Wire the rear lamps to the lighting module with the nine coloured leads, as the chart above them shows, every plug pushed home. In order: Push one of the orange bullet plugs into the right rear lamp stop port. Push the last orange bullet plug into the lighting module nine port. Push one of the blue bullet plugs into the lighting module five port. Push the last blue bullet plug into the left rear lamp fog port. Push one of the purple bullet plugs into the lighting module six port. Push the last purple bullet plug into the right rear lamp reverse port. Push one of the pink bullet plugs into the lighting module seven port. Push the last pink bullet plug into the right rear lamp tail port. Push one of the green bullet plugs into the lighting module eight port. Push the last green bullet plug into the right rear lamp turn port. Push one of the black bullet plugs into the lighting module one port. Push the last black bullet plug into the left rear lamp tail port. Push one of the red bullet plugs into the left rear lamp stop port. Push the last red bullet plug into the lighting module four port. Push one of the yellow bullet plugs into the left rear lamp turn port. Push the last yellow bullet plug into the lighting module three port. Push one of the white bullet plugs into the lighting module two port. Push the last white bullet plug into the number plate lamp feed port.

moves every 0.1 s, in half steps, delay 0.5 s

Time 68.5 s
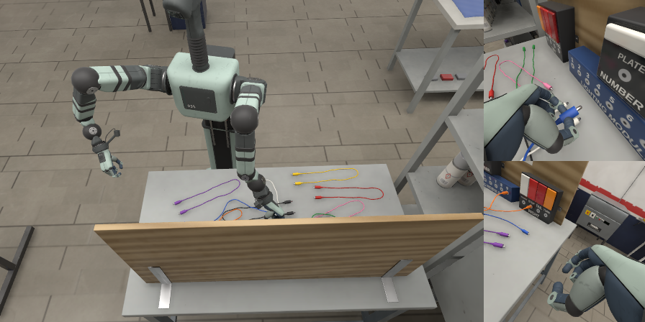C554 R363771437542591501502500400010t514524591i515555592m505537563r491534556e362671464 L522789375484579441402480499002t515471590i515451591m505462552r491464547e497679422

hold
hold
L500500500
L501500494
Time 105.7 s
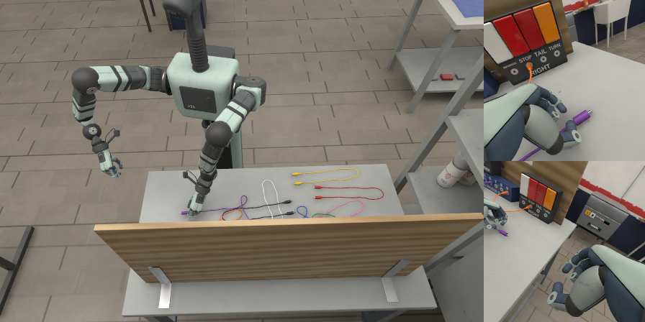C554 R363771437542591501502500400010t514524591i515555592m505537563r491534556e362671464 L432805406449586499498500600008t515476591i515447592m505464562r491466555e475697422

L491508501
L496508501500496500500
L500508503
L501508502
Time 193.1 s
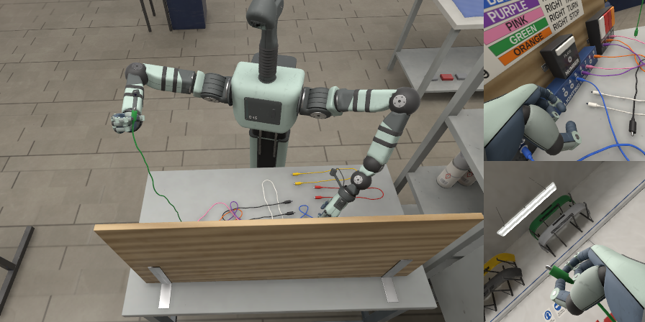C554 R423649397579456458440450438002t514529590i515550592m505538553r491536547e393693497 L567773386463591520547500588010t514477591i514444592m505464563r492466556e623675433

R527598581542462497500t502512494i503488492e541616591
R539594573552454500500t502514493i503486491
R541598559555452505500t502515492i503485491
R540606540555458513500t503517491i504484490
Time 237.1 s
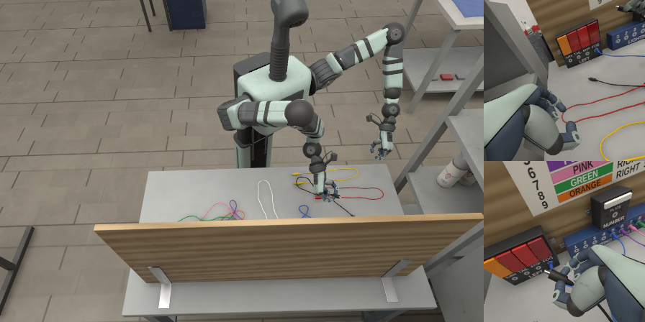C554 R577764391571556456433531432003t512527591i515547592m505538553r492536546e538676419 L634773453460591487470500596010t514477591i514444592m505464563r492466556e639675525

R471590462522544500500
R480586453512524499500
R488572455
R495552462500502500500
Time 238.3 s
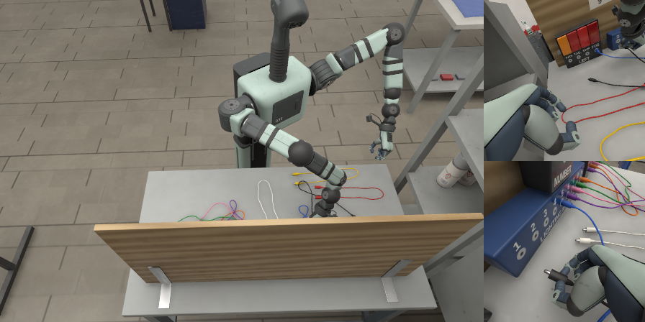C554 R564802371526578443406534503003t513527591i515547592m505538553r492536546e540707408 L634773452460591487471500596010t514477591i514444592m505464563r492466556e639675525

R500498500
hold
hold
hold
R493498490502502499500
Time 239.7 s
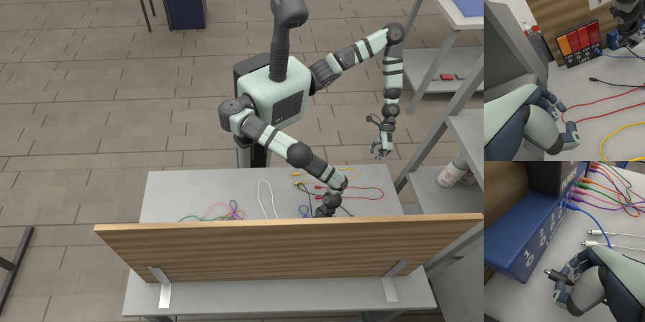C554 R563801364525579444406534507003t513527591i515547592m505538553r492536546e539708406 L634773452460591487471500596010t514477591i514444592m505464563r492466556e639675525

hold
hold
hold
R497496492498502501500
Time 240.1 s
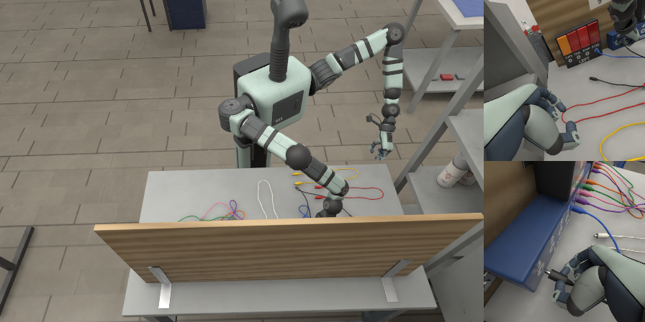C554 R563801360524580444407534509003t513527591i515547592m505538553r492536546e538709406 L634773452460591487471500596010t514477591i514444592m505464563r492466556e639675525

R496492488498504501500
R495490486
R495490482497504500500
R495492479497504500500
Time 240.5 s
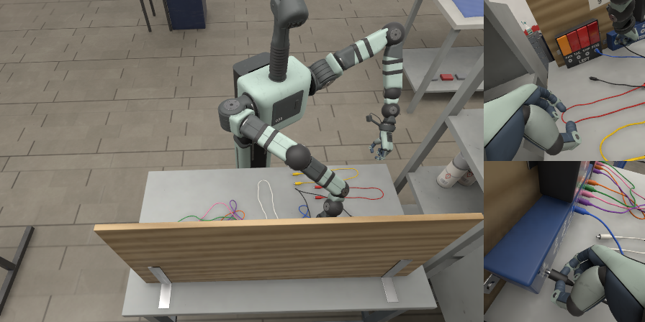C554 R563801359524580445407534509003t513528591i515547592m505538553r492536546e538710406 L634773452460591487471500596010t514477591i514444592m505464563r492466556e639675525

R497494478497504500500
R497494475
R496494473
R498496480497500500500
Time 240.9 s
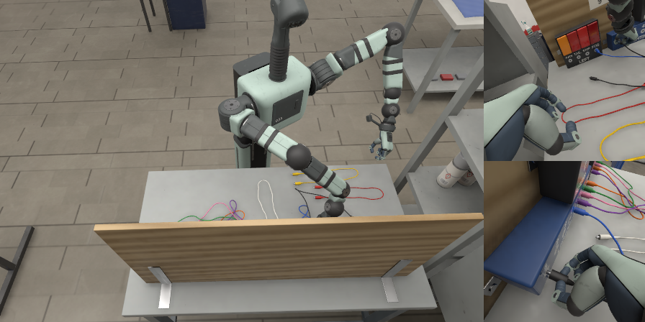C554 R562800358522580444406534511002t512528591i515548592m505538553r492536546e539710406 L634773453460591487470500596010t514477591i514444592m505464563r492466556e639675525

R497494482
hold
hold
R498496490t505514492i503484490
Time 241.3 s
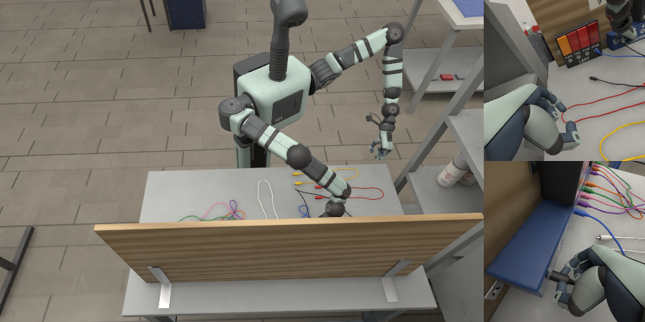C554 R562800356521580444407534513002t510529590i515548592m505538553r492536546e539712407 L634773453460591487470500596010t514477591i514444592m505464563r492466556e639675525

R498496494t502505498i501494497
R499498498t500499500i499500500
R500494503i500501500
R498480518500498500500t500499500
R494462533500490500500t500499500i500500499
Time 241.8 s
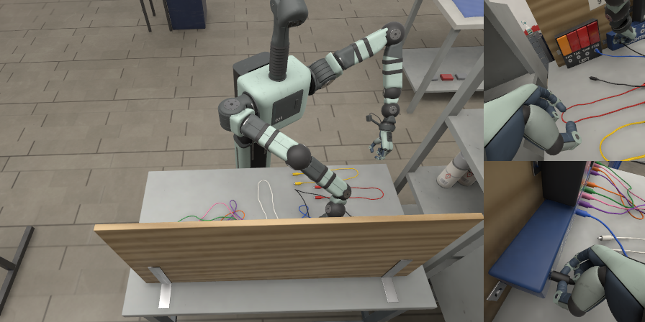C554 R562800356521580443407533513002t510529590i515549592m505538553r492536546e539712407 L634773453460591487471500596010t514477591i514444592m505464563r492466556e639675525

R484450540501466504500t500497500i500502499e471430476
R474446540501440509500t501495500i499505499m500499503r500499502e456414472
R464452535502426510500t503497501m500500505r500499504
R454460532502422510500t504499501m500500505r500499504
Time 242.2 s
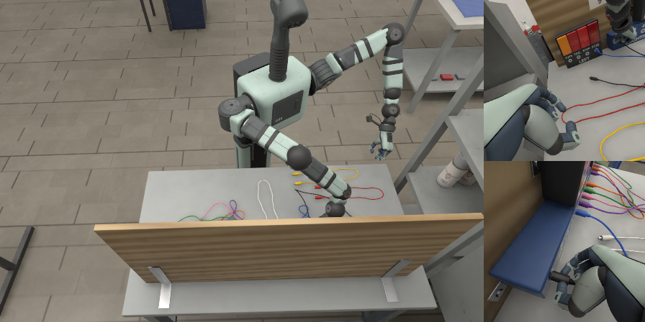C554 R562800356521579443407534512004t510527590i515551593m505538553r492536546e539710407 L634773452460591488471500596010t514477591i514444592m505464563r492466556e639675525

R447470530501420512500m500500505r500499505
R446474528498420511500t502500500m500499504r500499504
R446478523495420511500m500499503r500499504
R447482518495420511500i500499500m500500502
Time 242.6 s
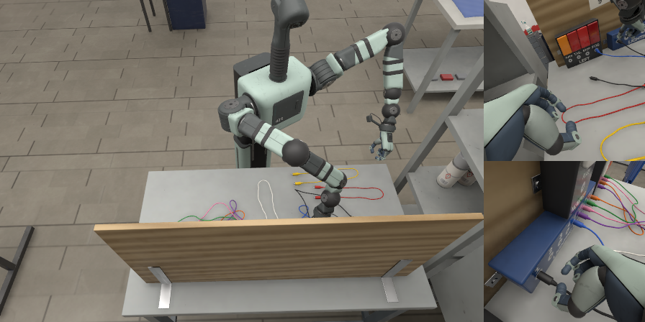C554 R560790364534581451406530484009t510524590i515554592m505537554r492535548e531693402 L634773452459591487471500596010t514477591i514444592m505464563r492466556e639675525

R449484514494422509500
R448486510494424509500e384472474
R451488507493430507500e389472485
R456488507492434506500e403472497
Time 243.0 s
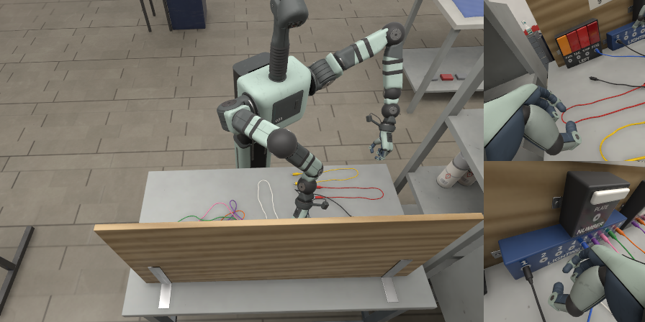C554 R552785370547584472423523441010t514524591i514556592m505537560r492534553e522682399 L634773452460591487471500596010t514477591i514444592m505464563r492466556e639675525

R459488507491436504500e415478504
R459486507492436503500e423486505
R457486505491434501500e425494504
R452484504488428501500e413504505
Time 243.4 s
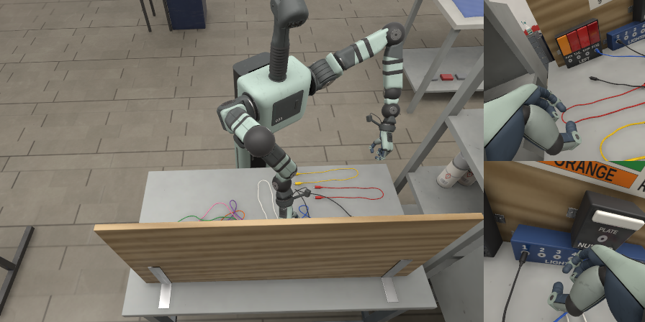C554 R541781374550587496465516408010t514523591i514555592m505537562r492534555e503674394 L634773452459591487471500596010t514477591i514444592m505464563r492466556e639675525

R445484505487422499500
R442482504489424498500
R443482506490432497500
R446484499494454499500
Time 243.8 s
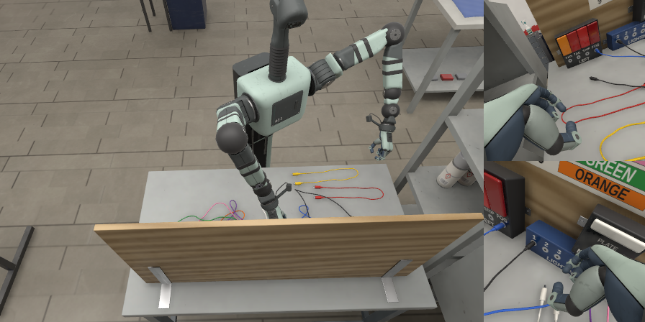C554 R532779376545589513508510401010t514523591i514555592m505537562r492534555e485669395 L634773452460591487470500596010t514477591i514444592m505464563r492466556e639675525

R449486490497478500500
R465490488
hold
hold
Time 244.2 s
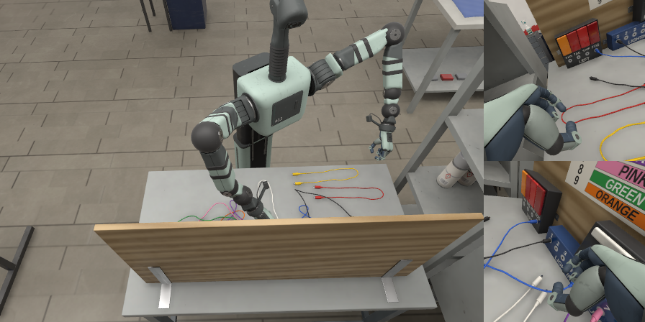C554 R522776377534590526556503418010t514524591i514555592m505537562r492534555e467670397 L634773452460591488471500596010t514477591i514444592m505464563r492466556e639675525

hold
hold
hold
hold
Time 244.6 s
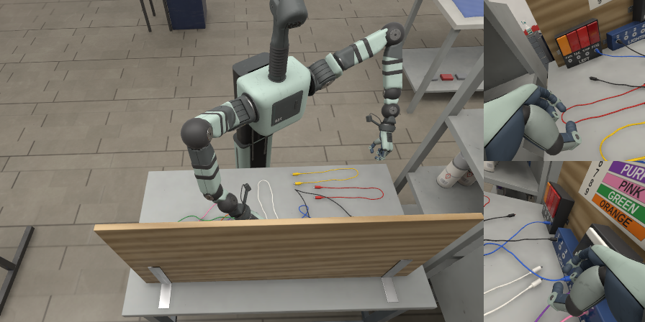C554 R511773376529591530573500431010t514524591i514555592m505537562r492534555e461669399 L634773452460591488470500596010t514477591i514444592m505464563r492466556e639675525

hold
R501498502 B499500499
B497498492
B494496480
B490494467
R491500501 B486492456
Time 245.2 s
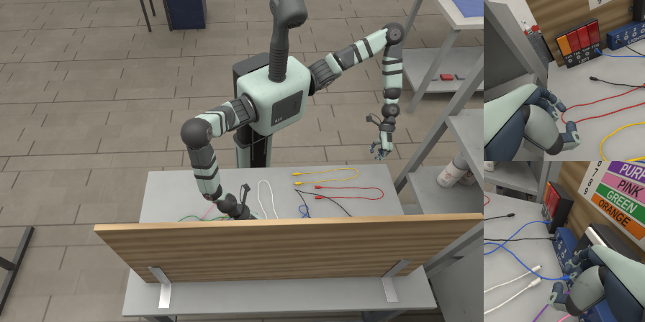C554 R511773376529591531573500431010t514523591i514555592m505537562r492534555e461669399 L634773452460591488471500596010t514477591i514444592m505464563r492466556e639675525

B483489446
B480488438
B478487430
B476486424
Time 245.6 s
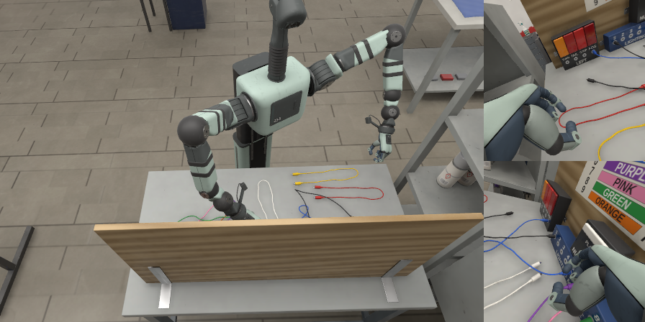C554 R504773378530591529569500428010t514524591i514555592m505537562r492534555e454669404 L630774448459591490475500597010t514477591i514444592m505464563r492466556e638675520

B475486420
B474486419
B474485419
B474485420
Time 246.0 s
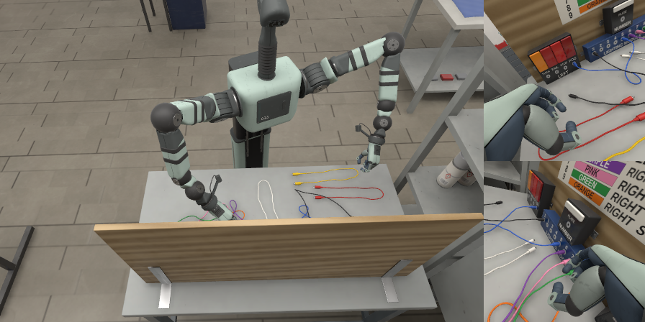C554 R479773385535591524558500418010t514524591i514555592m505537562r492534555e437669416 L613773436458591496490500599010t514477591i514444592m505464563r492466556e634675509

B476486424
B478488430
B481489438
B483490447
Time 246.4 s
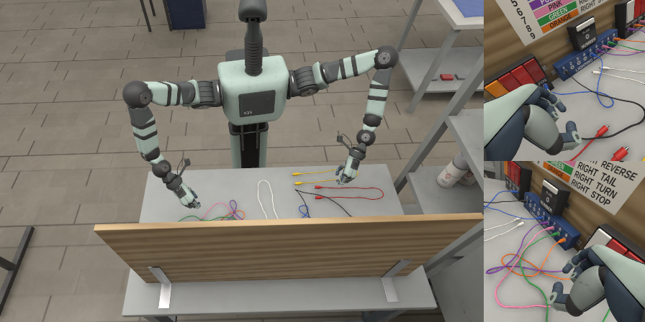C554 R439773407540591515535500406010t514523591i514555592m505537562r492534555e404669451 L582773422458591507516500599010t514477591i514444592m505464563r492466556e619675485

B486491457
B490494468
B494496480
hold
